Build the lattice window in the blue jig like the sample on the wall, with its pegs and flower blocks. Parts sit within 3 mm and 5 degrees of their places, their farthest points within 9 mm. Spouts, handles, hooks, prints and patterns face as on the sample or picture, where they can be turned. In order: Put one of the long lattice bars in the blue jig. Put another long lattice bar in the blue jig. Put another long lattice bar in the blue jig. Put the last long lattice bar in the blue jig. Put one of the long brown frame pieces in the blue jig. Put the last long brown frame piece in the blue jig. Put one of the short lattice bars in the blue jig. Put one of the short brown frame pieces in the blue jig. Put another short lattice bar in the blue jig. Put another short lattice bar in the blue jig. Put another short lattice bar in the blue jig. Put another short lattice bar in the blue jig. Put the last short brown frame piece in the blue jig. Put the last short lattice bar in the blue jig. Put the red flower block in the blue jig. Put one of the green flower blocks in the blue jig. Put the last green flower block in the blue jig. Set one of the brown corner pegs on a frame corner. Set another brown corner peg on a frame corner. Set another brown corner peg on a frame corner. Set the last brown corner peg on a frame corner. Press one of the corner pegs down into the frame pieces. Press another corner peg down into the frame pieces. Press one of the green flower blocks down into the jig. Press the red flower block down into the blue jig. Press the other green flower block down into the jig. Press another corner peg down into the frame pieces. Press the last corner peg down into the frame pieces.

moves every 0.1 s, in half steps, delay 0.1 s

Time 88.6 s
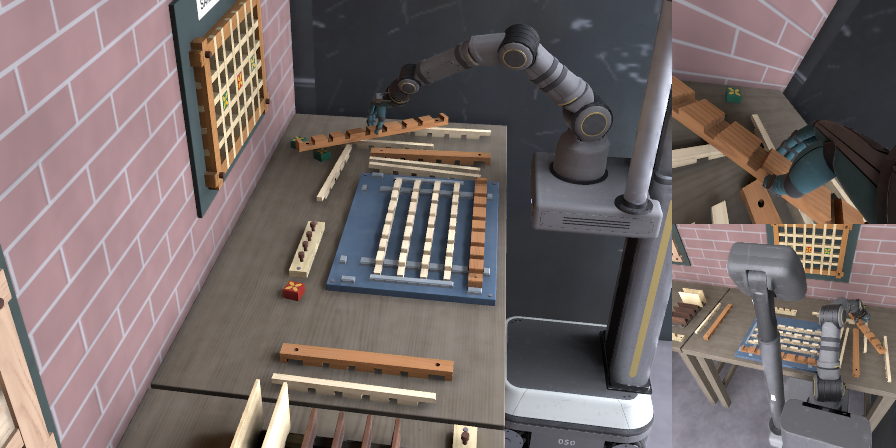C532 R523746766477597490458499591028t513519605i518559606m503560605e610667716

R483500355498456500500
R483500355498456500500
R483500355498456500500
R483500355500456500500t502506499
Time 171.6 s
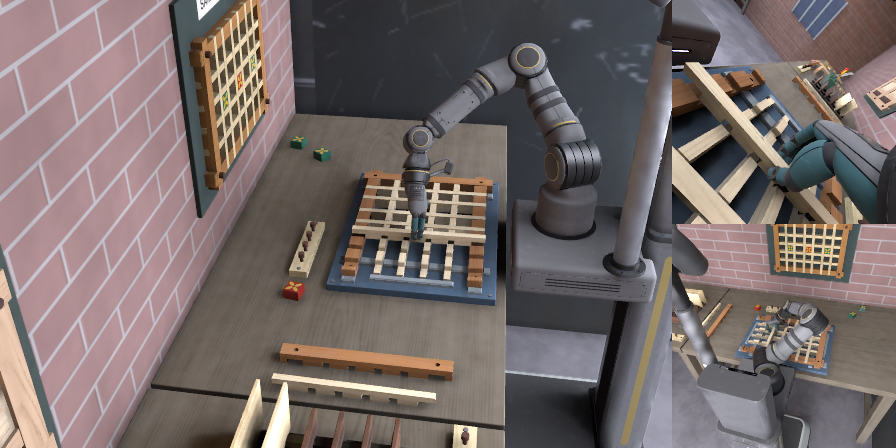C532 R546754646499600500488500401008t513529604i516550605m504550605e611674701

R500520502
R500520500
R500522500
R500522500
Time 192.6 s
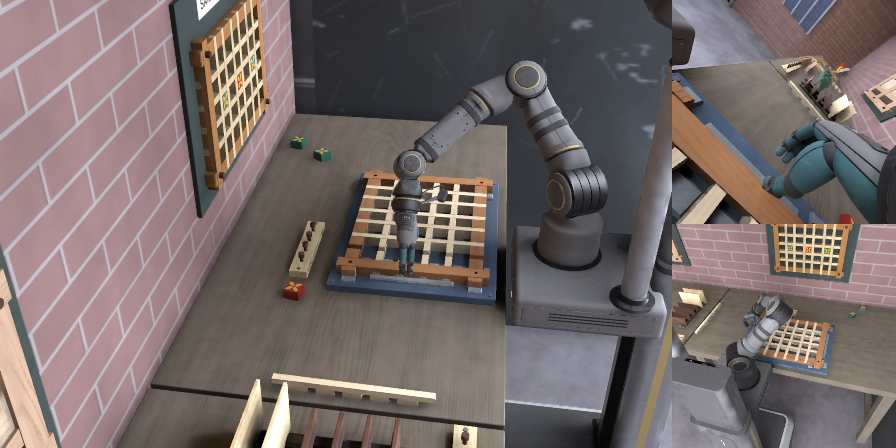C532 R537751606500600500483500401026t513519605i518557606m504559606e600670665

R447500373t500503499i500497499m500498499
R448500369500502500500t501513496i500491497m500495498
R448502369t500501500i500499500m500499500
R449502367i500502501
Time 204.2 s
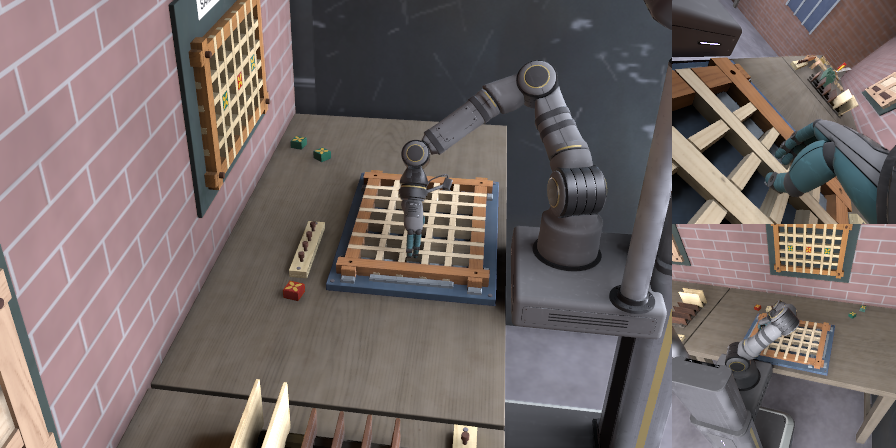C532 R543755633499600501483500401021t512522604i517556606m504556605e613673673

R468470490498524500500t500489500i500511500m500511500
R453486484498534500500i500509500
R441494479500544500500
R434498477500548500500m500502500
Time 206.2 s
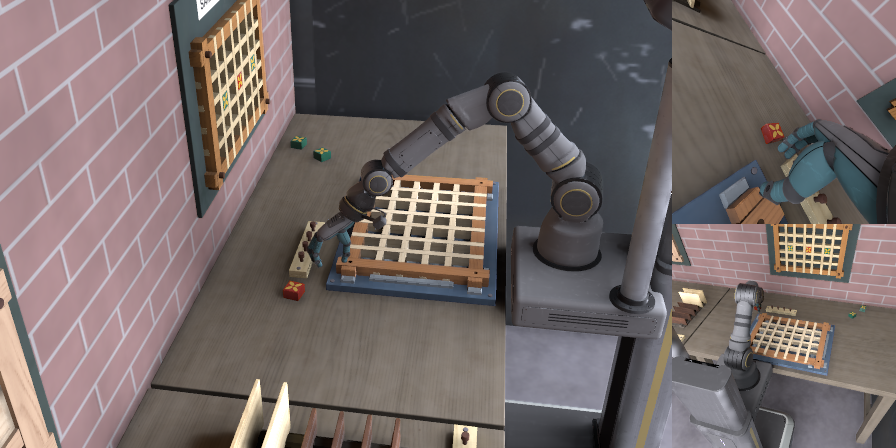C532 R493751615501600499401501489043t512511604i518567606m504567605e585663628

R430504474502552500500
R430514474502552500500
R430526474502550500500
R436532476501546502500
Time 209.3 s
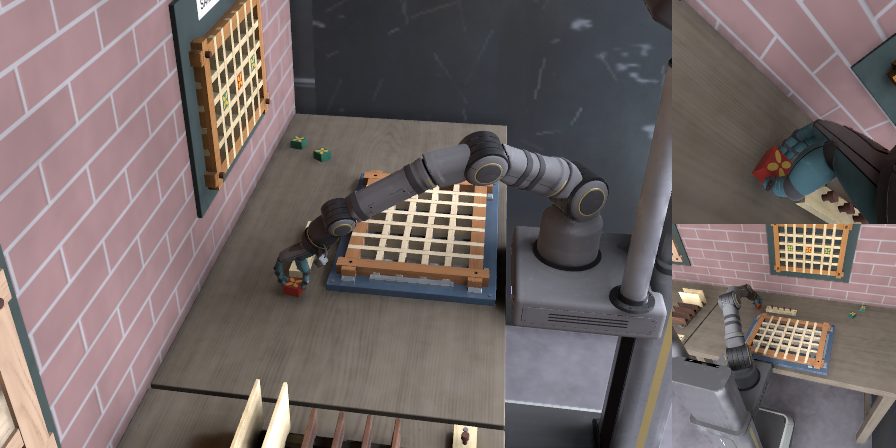C532 R476758608500600500407500538031t512518604i517561605m503561605e574681605

R560424546500532500500
R577444561500542500500
R590466570500546500500
R594484575500550500500
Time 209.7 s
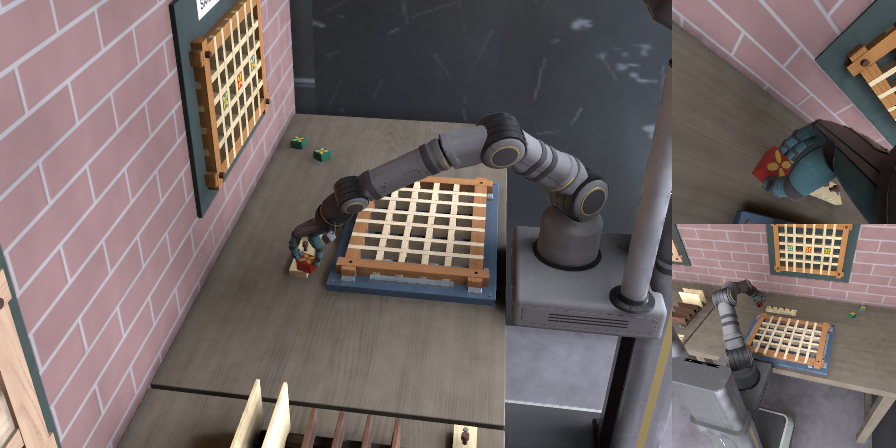C532 R485748615500600500415500552031t512518604i517561605m503561605e580673604

R598494578500550500500
R598498578500552498500
R598502578500552498500
R598502576500552498500
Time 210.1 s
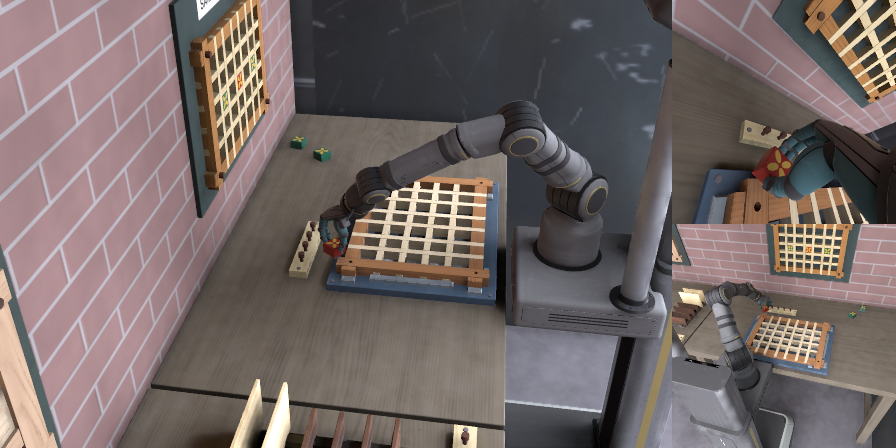C532 R501747629499600499434500575031t512518604i517561605m503561605e590664601

R598502578500550498500
R598502578500550498500
R596502578500552500500
R596502576500552500500e527480509
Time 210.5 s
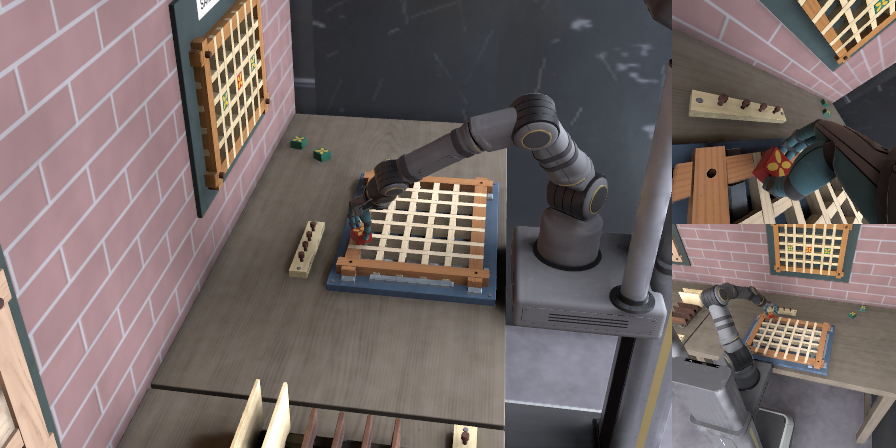C532 R516747641500600499457500590031t512518604i517561605m503561605e596661601

R596502576500552500500
R596502576500550498500
R596502576500550498500
R596502576500550498500
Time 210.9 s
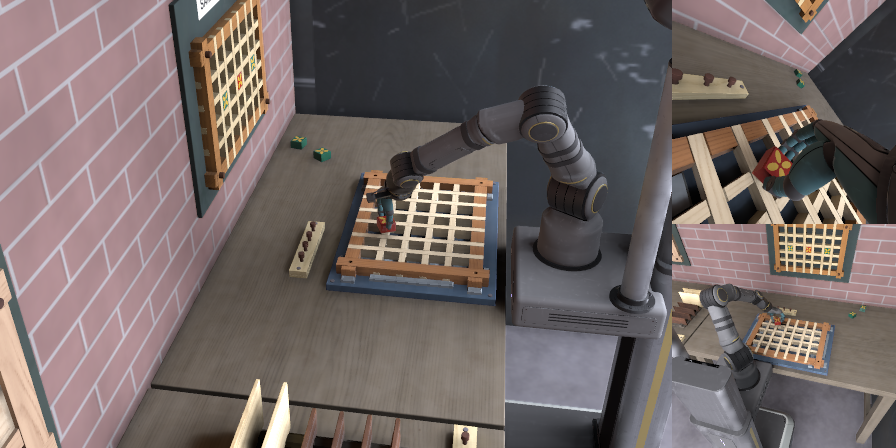C532 R531747653499600499484501599031t512518604i517561605m503561605e599658602

R594504575500550498500
R588512570500546498500
R575522560500540500500
R555524543502530500500
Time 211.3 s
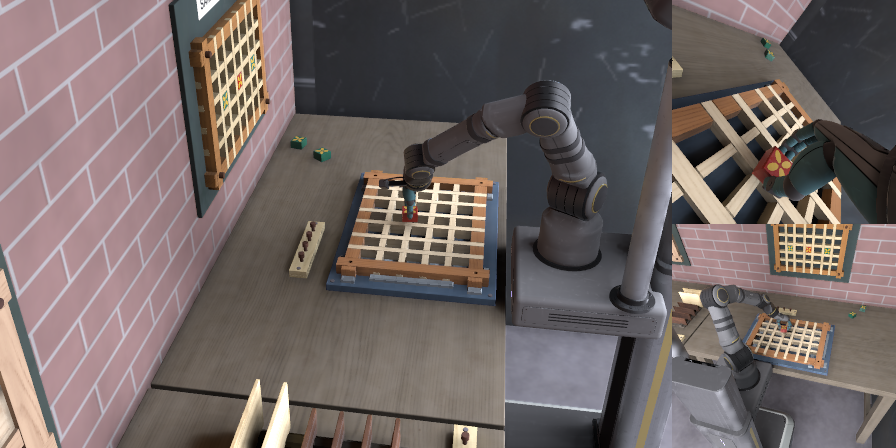C532 R545748665500600499509501600031t512518604i517561605m503561605e600657604

R534520527
R517512515500510498500
R508506508500504498500
R503504503
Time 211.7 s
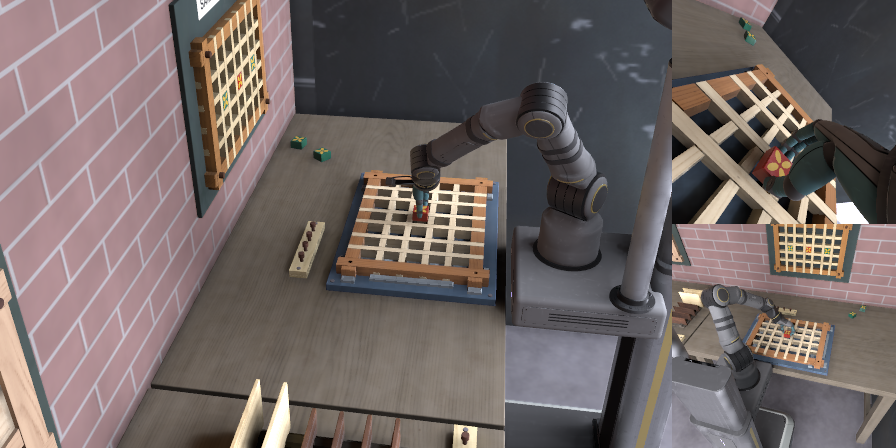C532 R550751668500600500517500598031t512518604i517561605m503561605e599658604

R500502500
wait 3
R498502500
R498504500
R498506500
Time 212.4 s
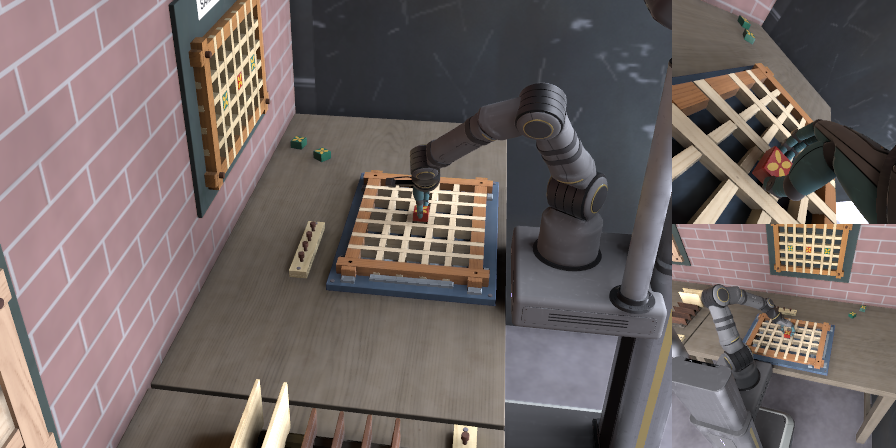C532 R550751668500600500518500598031t512518604i517561605m503561605e598658604

R498506500
R498506500
R498506500
R500508500
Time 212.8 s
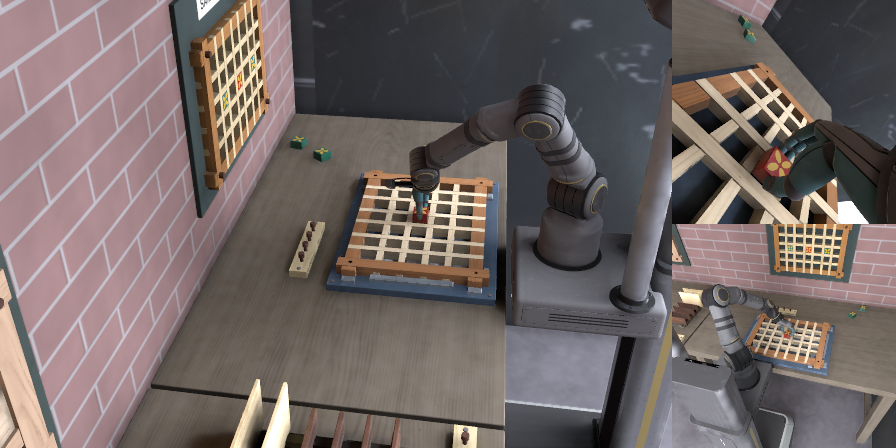C532 R549752668500600500518500598031t512518604i517561605m503561605e598658604

R500512500
R500512500
R500514500
R500514500
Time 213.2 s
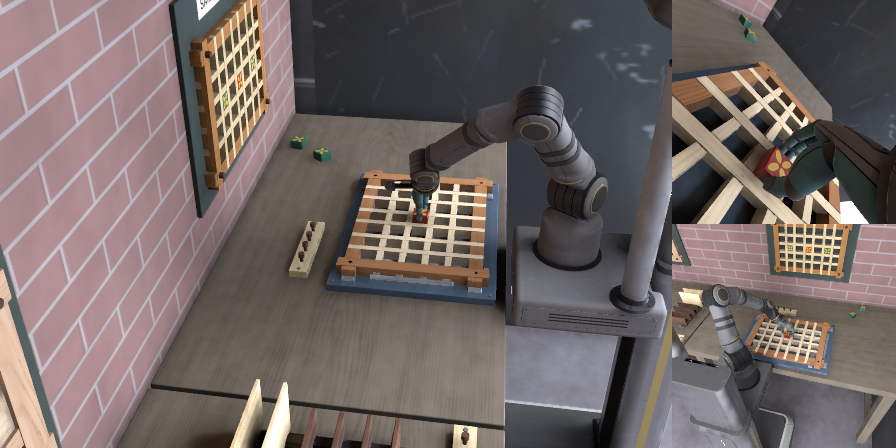C532 R549753668500600500517500598031t512518604i517561605m503561605e597659603

R500514500
R500514500
hold
hold
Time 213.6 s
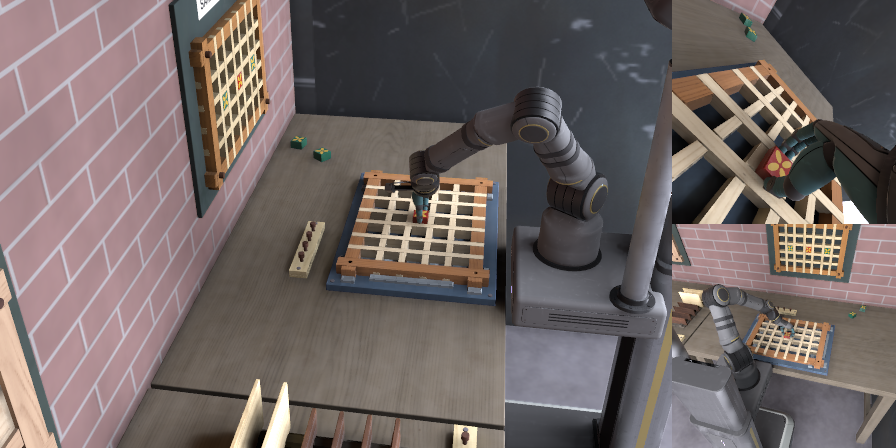C532 R549755668500600500518500598031t512518604i517561605m503561605e596660603

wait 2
Rt501513497i500492498m500496499
R500504500t499500500i500499500m500499500
Rt500499500i500501500m500501500
R500502500500498500500t500499500i500502500m500502500
Rt500498500i500502500m500502500
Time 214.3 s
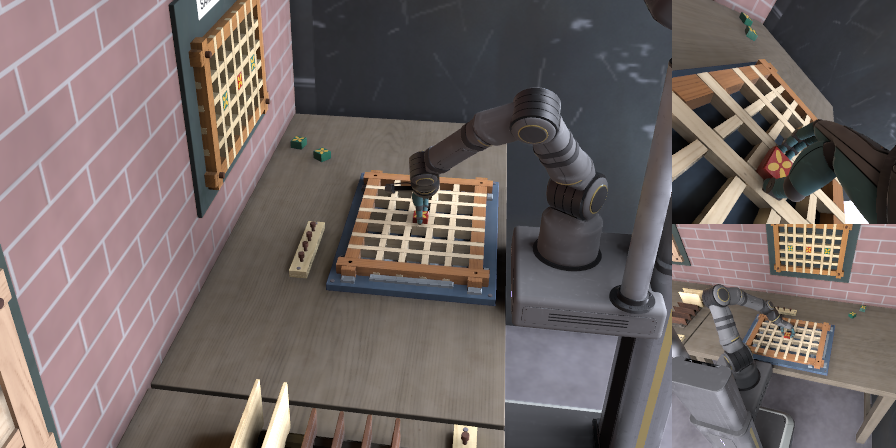C532 R549755668500600500517500598035t511516604i517563605m503563605e596660603

Rt500498500i500503500m500503500
R500500502t501495500i500504500m500505500
R500498502t501496500m500503500
R500494502t501498500
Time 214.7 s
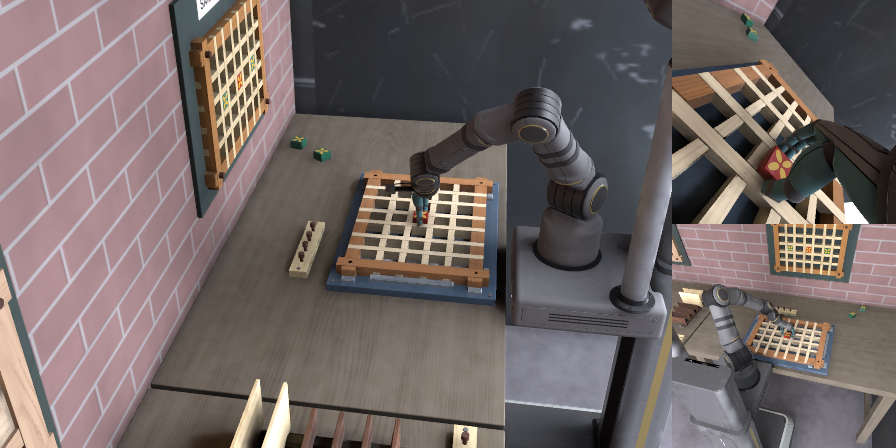C532 R549755668500600500517500599042t512512604i517566605m503567605e596660603

R500486500
R500470500
R500456500
R500456502
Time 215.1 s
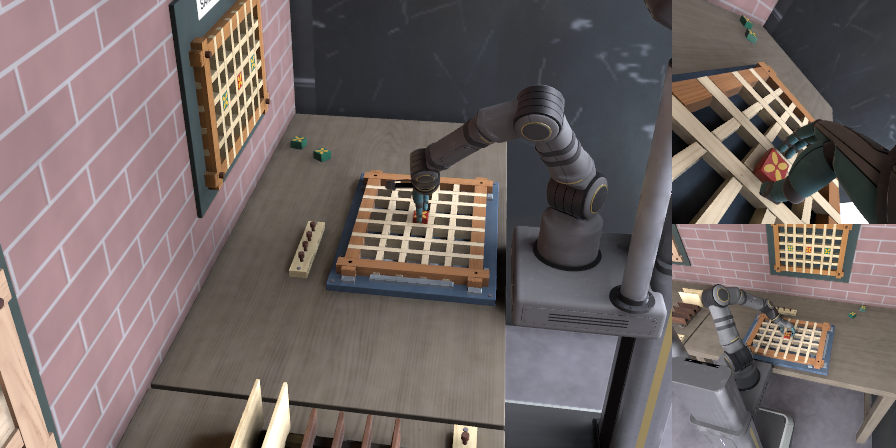C532 R549751668500600500517500599043t512512604i517567605m503567605e599658604

R500464502
R500478500
hold
R500496500
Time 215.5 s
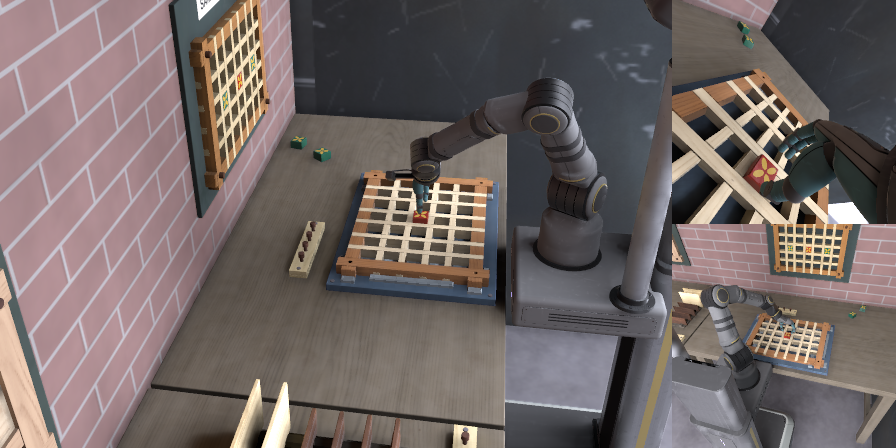C532 R549746668500600500517500599043t512512604i517567605m503567605e602656605

hold
hold
R500500502
R500492502e501488504
R500476502e501472504
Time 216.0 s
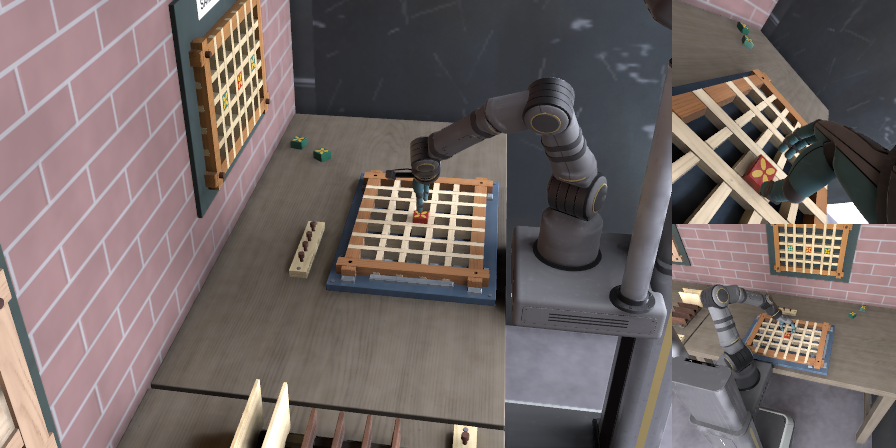C532 R549746668500600500517500599043t512512604i517567605m503567605e602655605

R500456500e503454505
R500440500e505444503
R500432500e510438502
R500436500e506440501
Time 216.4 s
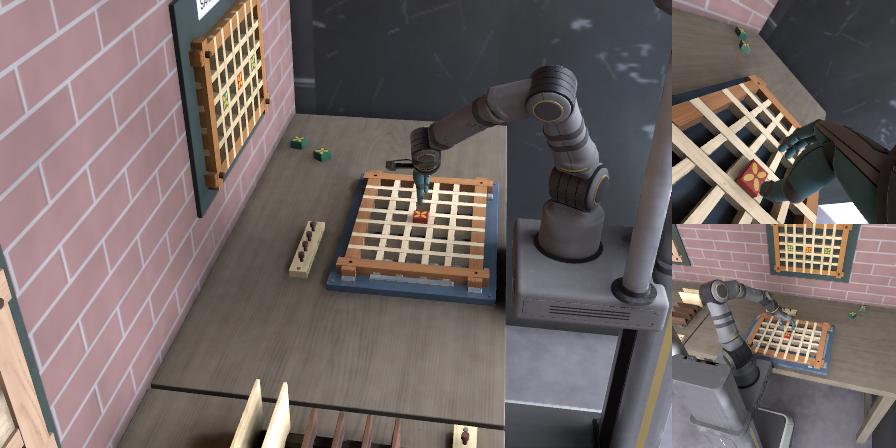C532 R549739668500600500517500599043t512512604i517567605m503567605e603650606

R500444500e500444500
R500460500e491452496
hold
hold
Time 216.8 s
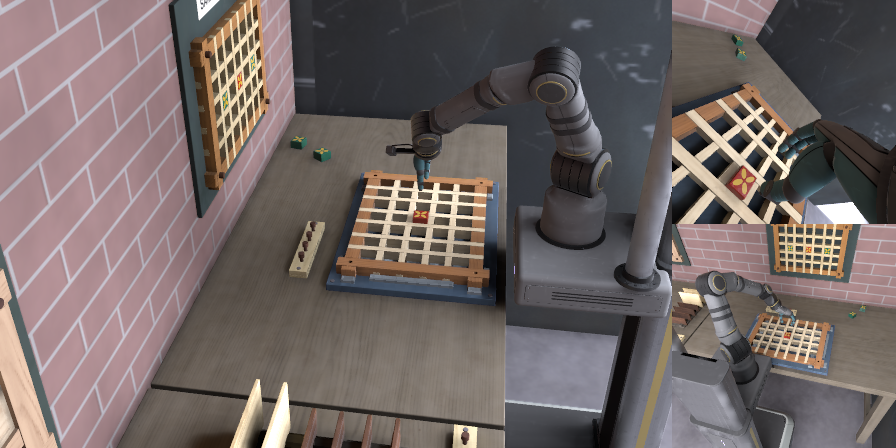C532 R549730668500600500517500599043t512512604i517567605m503567605e603641606

hold
hold
hold
B501498500
B502492500
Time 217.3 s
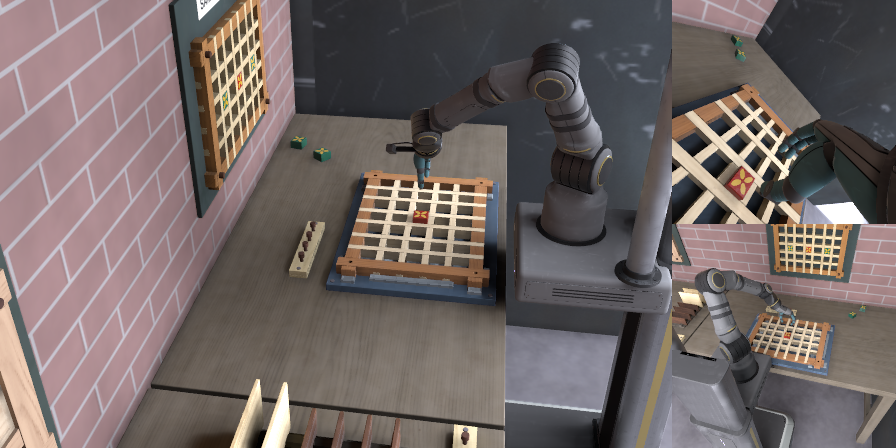C532 R549729668500600500517500599043t512512604i517567605m503567605e602639606

B505482500
B508472500
B512463499
B514455499
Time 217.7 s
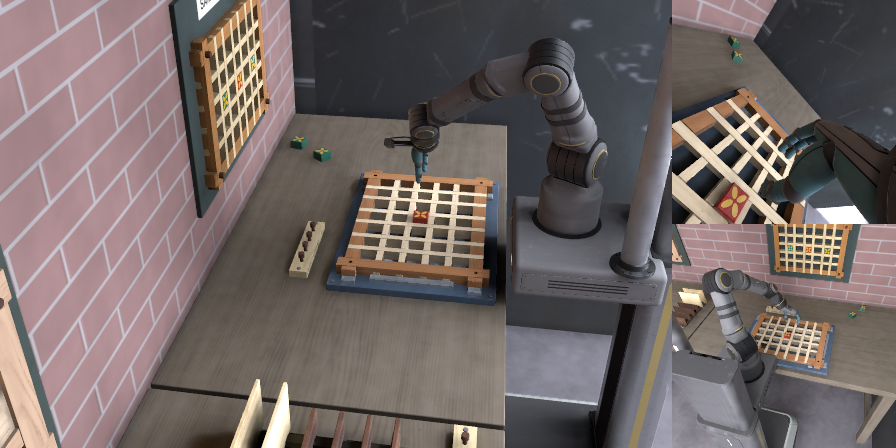C532 R548729679500600500517500599043t512512604i517567605m503567605e601639617

B516448500
B517442500
B519438499
B519435499
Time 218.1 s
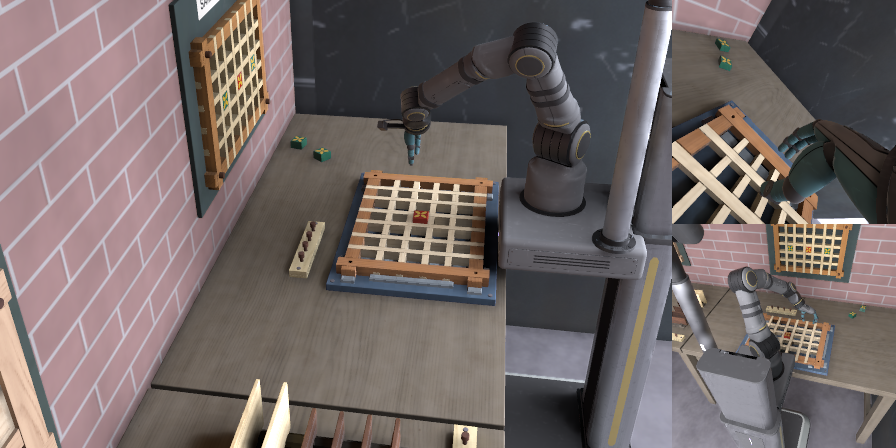C532 R545729701500600500517500599043t512512604i517567605m503567605e598639635

R500502502 B520434499
B520435500
B519437500
B518441499
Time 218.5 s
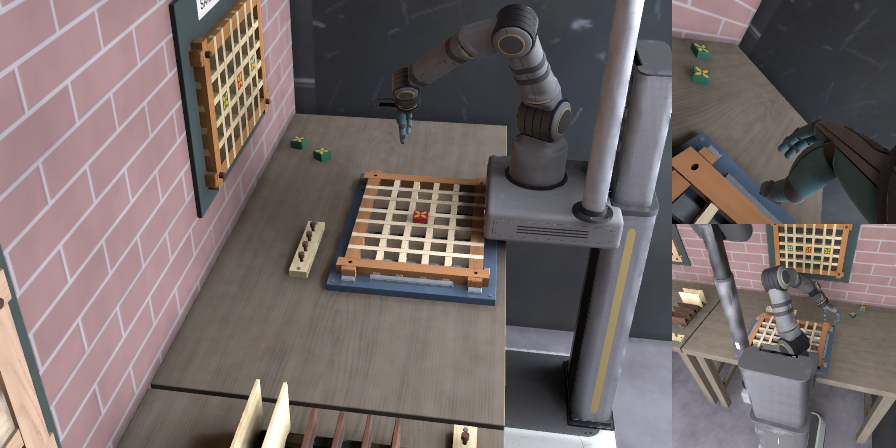C532 R541730734500600500517500599043t512512604i517567605m503567605e594639671

B516446499
B514452500
B512460500
B510469499
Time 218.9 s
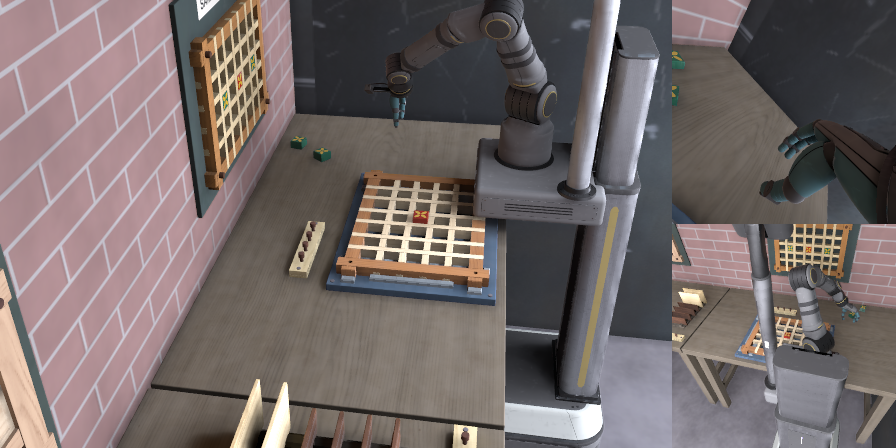C532 R539730756500600500517500598043t512512604i517567605m503567605e591639693

B507478499
B503488500
hold
hold
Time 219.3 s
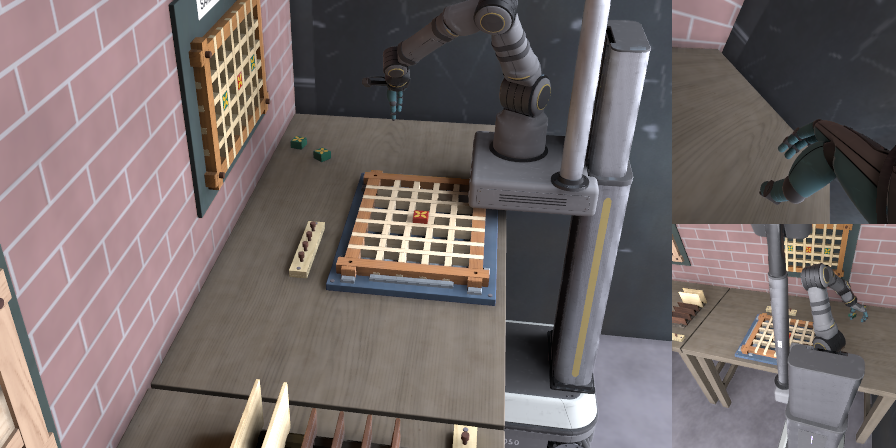C532 R538729762500600500517500598043t512512604i517567605m503567605e591639699

hold
hold
R495502503500498500500
R488506505500494500500
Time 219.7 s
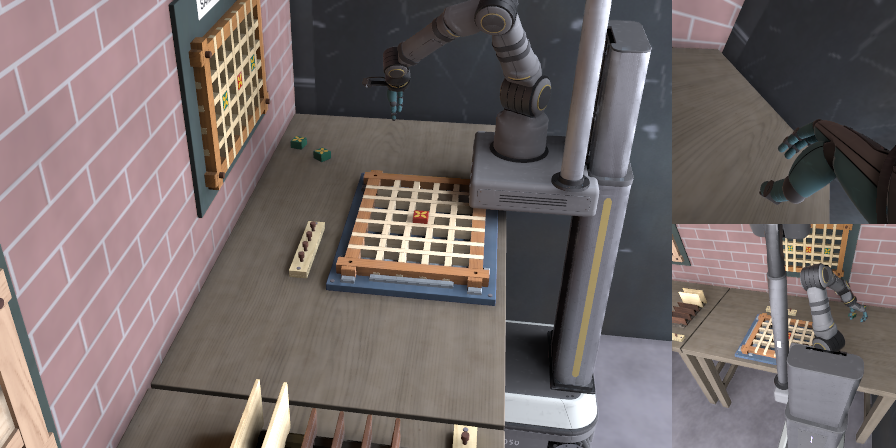C532 R538729762500600500517500598043t512512604i517567605m503567605e591639699

R468512513500484500500
R449520522500472500500
R426528531500462500500
R412534538500454500500
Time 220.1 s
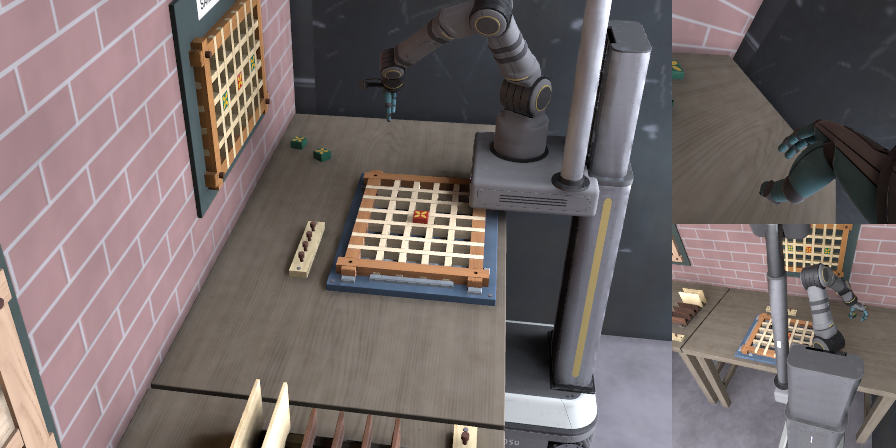C532 R531732764500600500505500600043t512512604i517567605m503567605e586641700

R403536539500450500500
R400538543500448502500
R398538542500446502500
R398538542500446502500
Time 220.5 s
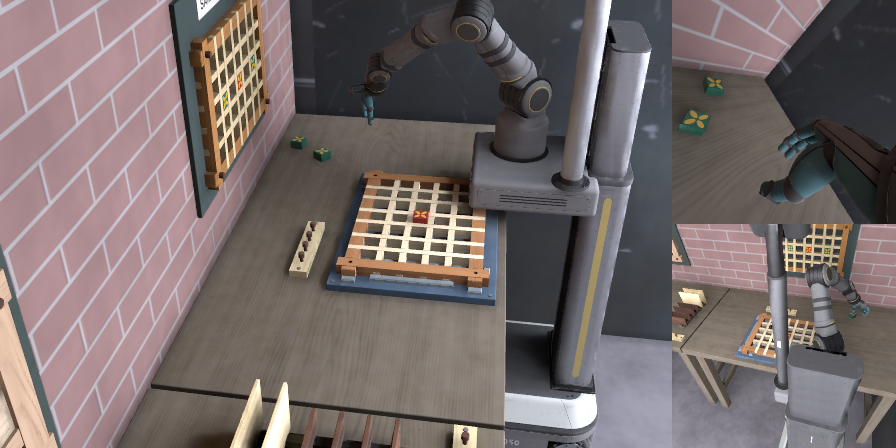C532 R518737770501600500482500598043t512512604i517567605m503567605e578645704

R398538542500446502500
R398538544500446502500
R398538544500446502500
R397538542500444502500
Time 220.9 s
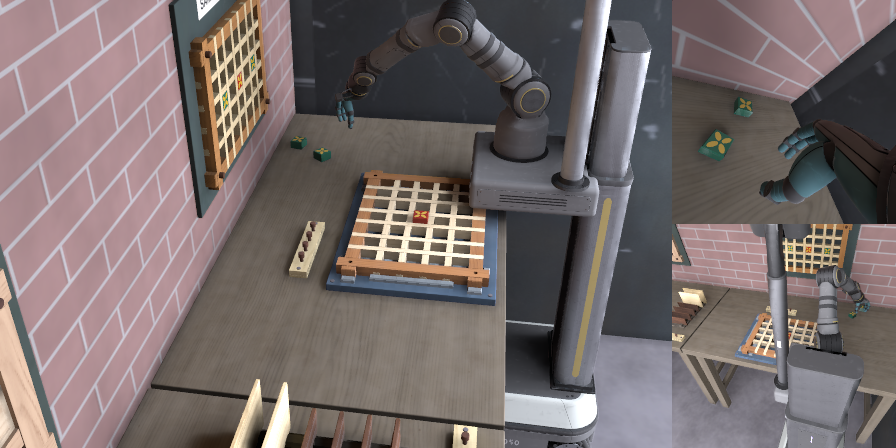C532 R500744777501600500451500587043t512512604i517567605m503567605e568653718

R397538542500444502500
R397538542500446502500
R398538544500446502500
R398538544500446502500
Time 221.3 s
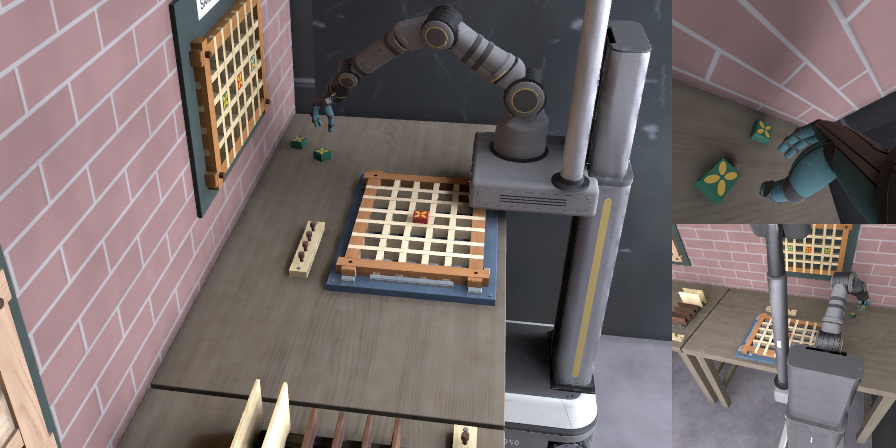C532 R486749782501600500430501571043t512512604i517567605m503567605e564659730

R407538542500450502500
R418536539499458504500
R443528531499470504500
R464518520499480504500
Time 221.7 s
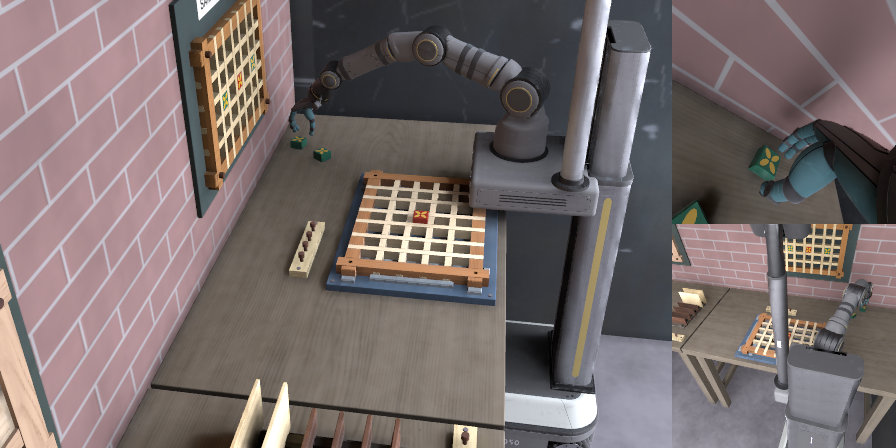C532 R471755788501600500414501551043t512512604i517567605m503567605e561676745

R483510512t500499500
hold
hold
hold
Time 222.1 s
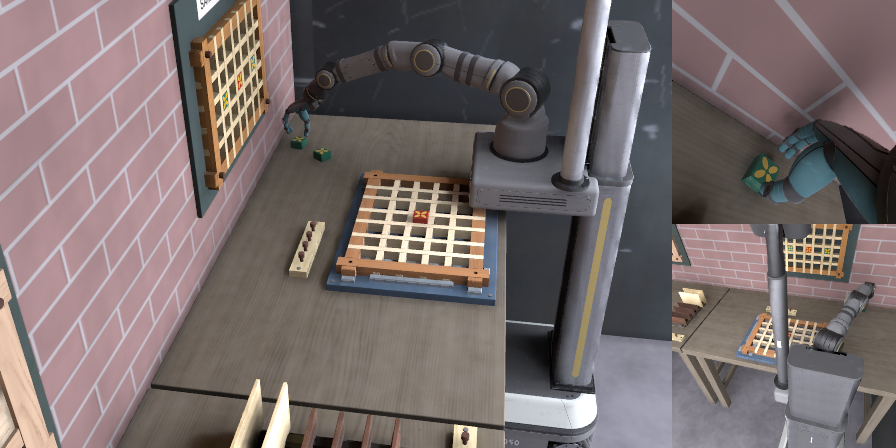C532 R468757790500600499411500545044t512511604i517567605m503567605e560686749

hold
hold
R502510499500496500500
R502520499502490499500
R505530497502486499500
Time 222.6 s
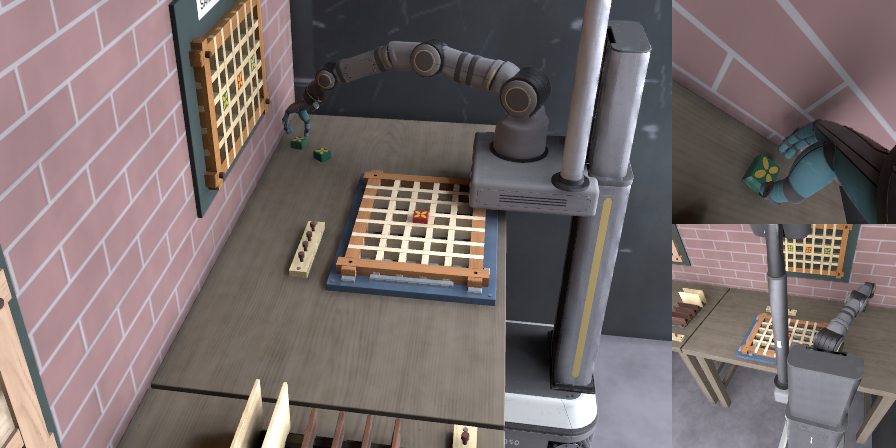C532 R468758789500600500410500544044t512511604i517567605m503567605e560686750

R505534497502486499500t500503500i500497500m500497500
R503530497500490500500t500505500i500495500m500495500
R502524499500494500500i500495500m500495500
Rt500505500i500495500m500495500
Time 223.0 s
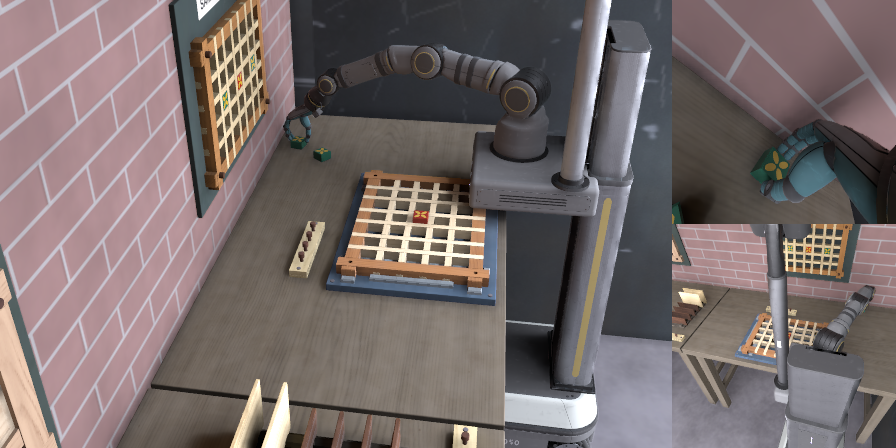C532 R468762789500600500407500538036t512514604i517563606m503563605e561689751

Rt500504500i500494500m500495500
Rt500499500i500499500m500498500
Rt501508499i500494499m500498499
Rt502518496i500489497m500495498
Rt502526493i500485496m500493498
R500500500m500493498
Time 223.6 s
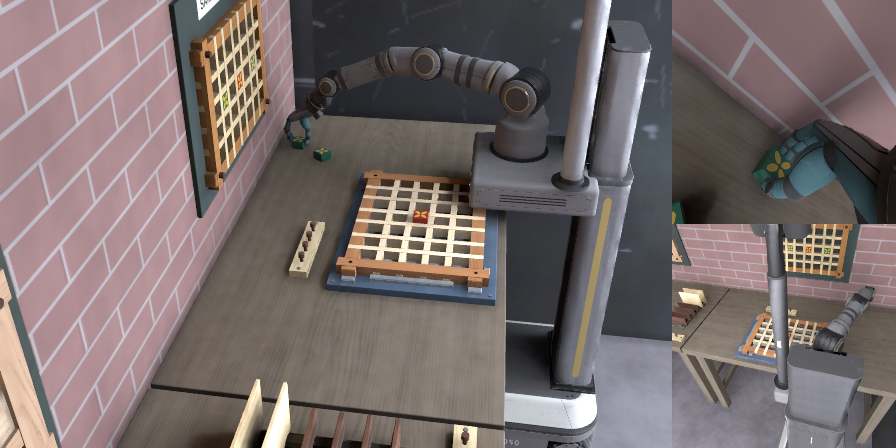C532 R468763789500600501407500537032t513516604i518560605m503561605e561689751

R500492500t502525493i499484496m500491498
R500480500
R500456502
R500436502i500484495
